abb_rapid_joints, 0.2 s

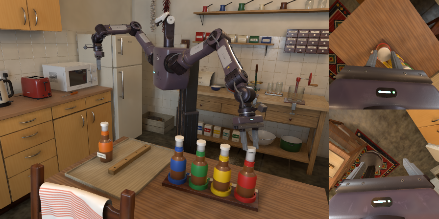R joints -26 142 29 92 -78 45 123, 487 -337 424, 0 0 -100, 0 -100 0, 110. L joints 36 131 -100 78 -24 23 -31, 5 835 245, 2 38 -92, 100 -6 0, 39. Torso joints 776. Base. Camera 613 1502 646, -33 -90 -29, -94 33 3
T_ROB_R: MoveAbsJ [-25.9,142.5,29.3,92.3,-78.5,45.2,122.8], vmax, fine, tool0;
T_ROB_R: g_MoveTo 110.0;
T_ROB_L: MoveAbsJ [36.5,130.8,-100.3,77.6,-23.8,23.2,-31.5], vmax, fine, tool0;
T_ROB_L: g_MoveTo 38.9;
Set_torso [775.7];
Set_base [0.0,0.0,0.0];

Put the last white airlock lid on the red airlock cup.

T_ROB_R: MoveAbsJ [-25.9,142.5,29.4,92.3,-78.5,45.2,122.9], vmax, fine, tool0;
T_ROB_L: MoveAbsJ [36.7,130.2,-100.7,76.9,-23.6,23.2,-31.5], vmax, fine, tool0;
T_ROB_L: g_MoveTo 30.4;
Set_base [0.0,-0.1,0.0];
